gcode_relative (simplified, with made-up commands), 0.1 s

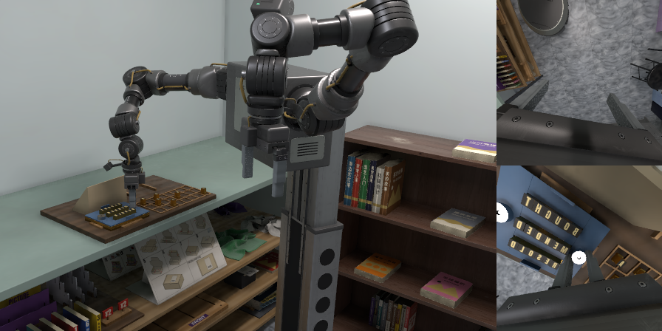R 395 -371 55, 0 0 -100, -33 -94 0, 25. L 383 505 420, 0 0 -100, 0 100 0, 110. Base. Camera 889 1362 762, -46 -84 -30, -88 47 4

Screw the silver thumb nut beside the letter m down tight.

T1 G91 G1 X0.0 Y0.1 Z0.0 A-0.4 B0.1 C10.2 S39.6
